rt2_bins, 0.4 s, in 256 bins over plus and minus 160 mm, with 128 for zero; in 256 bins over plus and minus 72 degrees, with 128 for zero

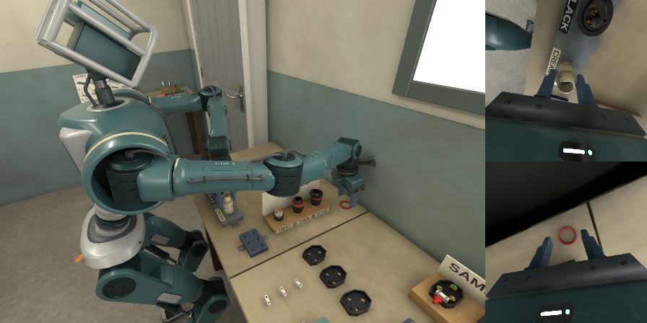R 662 -257 34, 17 -3 -98, -18 -98 0, 56. L 276 -96 72, 0 0 -100, 99 14 0, 39. Base. Camera 103 -684 598, 33 79 -53, 90 -43 -8

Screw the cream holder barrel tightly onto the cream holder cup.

0 128 128 128 128 128 128 126 128 128 120 128 128 128 183 128 128 128
